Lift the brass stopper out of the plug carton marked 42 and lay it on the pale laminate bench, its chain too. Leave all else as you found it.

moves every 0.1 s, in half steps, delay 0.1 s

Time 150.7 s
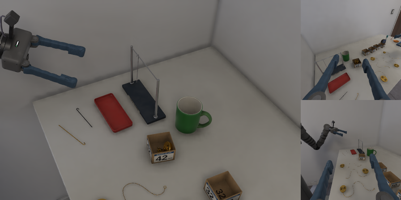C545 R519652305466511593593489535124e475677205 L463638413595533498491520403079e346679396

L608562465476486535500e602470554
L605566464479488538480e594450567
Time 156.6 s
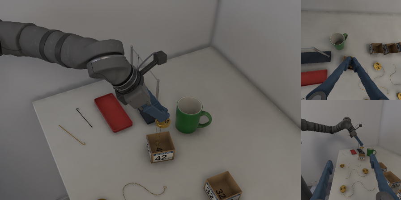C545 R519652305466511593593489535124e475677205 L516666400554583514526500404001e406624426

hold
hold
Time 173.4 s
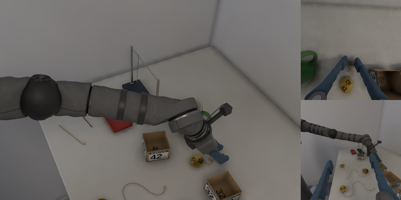C545 R519652305466511593593489535124e475677205 L561704396554583515526500404030e443635384

L500498500500500500506
L500484500
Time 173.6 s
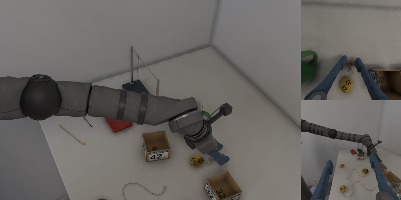C545 R519652305466511593593489535124e475677205 L561704396554583515526500404030e443635384

L498466501500500500513
L489436498
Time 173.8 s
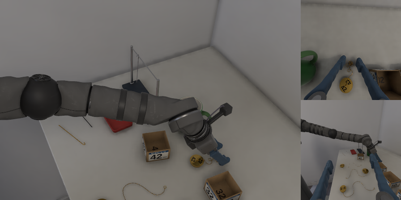C545 R519652305466511593593489535124e475677205 L561704396554583515526500404036e443635385

L476414495500500497514e472460573
L462400489
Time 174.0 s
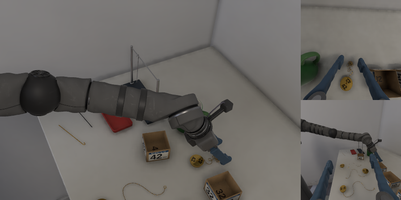C545 R519652305466511593593489535124e475677205 L560697396554583515526500404054e441632391

L450398487499502498508
L450408487500502500500
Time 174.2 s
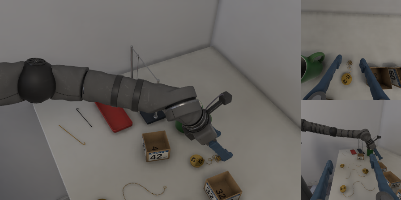C545 R519652305466511593593489535124e475677205 L558691396555582516527500404062e439630395

L458424491
L472450493
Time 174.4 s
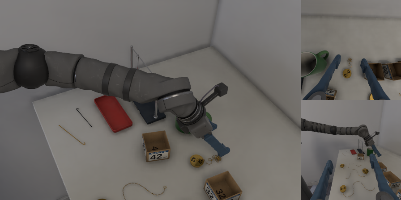C545 R519652305466511593593489535124e475677205 L553683394556582515526500403070e435626402

L486476495498500501500
hold
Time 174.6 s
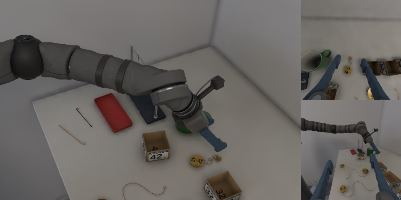C545 R519652305466511593593489535124e475677205 L551677394556582515526501403070e433623405

hold
hold
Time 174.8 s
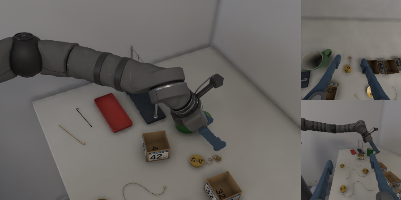C545 R519652305466511593593489535124e475677205 L550677393555582515526500403070e433622406

hold
hold
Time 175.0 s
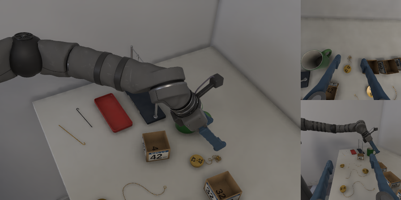C545 R519652305466511593593489535124e475677205 L550677393555582515526500403070e433622406

hold
hold
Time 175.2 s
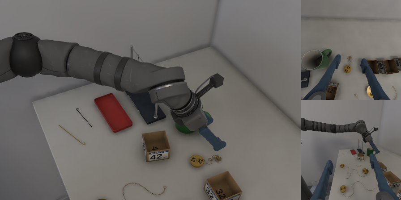C545 R519652305466511593593489535124e475677205 L550677393555582515526500403070e433622406

hold
hold
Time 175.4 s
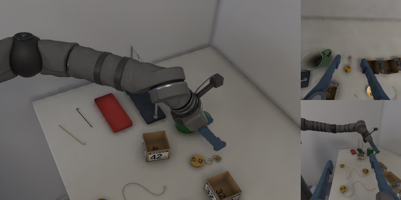C545 R519652305466511593593489535124e475677205 L550677393555582515526500403070e433622406

done
